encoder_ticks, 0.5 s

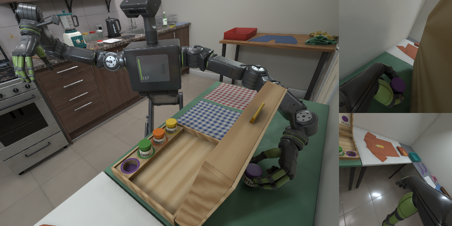R joints 19 103 26 111 104 -93 26, 341 -402 297, 0 0 -100, 100 0 0, 96, tips 15 -12 123, 21 106 124, 4 106 125, -13 107 122, -28 104 102. L joints 75 54 -78 47 146 -55 -10, 633 349 56, 2 -85 -53, -100 -3 1, 40, tips 15 -18 125, 24 -72 125, 6 -72 125, -10 -41 65, -21 -39 59. Torso joints 275. Base. Camera 964 151 505, -82 -9 -56, -5 100 -8
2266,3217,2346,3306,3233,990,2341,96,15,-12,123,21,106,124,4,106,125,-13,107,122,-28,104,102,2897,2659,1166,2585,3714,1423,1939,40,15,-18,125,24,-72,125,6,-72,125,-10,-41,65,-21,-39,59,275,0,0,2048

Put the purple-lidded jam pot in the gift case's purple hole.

2266,3219,2347,3305,3235,990,2341,96,15,-12,123,21,106,124,4,106,125,-13,107,122,-28,104,102,2888,2707,1210,2628,3680,1401,1967,22,17,-41,119,23,-58,123,6,-60,121,-10,-41,59,-20,-40,55,274,0,0,2048
